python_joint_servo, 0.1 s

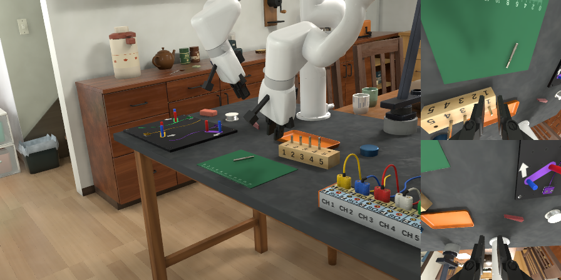R joints 40 2 -39 124 5 80 4, 404 -306 165, -44 5 -90, -8 -100 -1, 20. L joints 46 25 -12 108 37 50 15, 476 -50 104, -16 -34 -93, 9 -94 33, 20. Camera 1207 841 454, -48 -82 -31, -85 53 -8
right.servo_j([0.703, 0.038, -0.679, 2.170, 0.079, 1.394, 0.067])
right.gripper.move(0.020)
left.servo_j([0.811, 0.432, -0.211, 1.888, 0.639, 0.865, 0.255])
left.gripper.move(0.020)

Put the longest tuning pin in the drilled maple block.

right.servo_j([0.703, 0.037, -0.679, 2.171, 0.078, 1.394, 0.067])
left.servo_j([0.911, 0.414, -0.229, 1.955, 0.549, 0.649, 0.308])
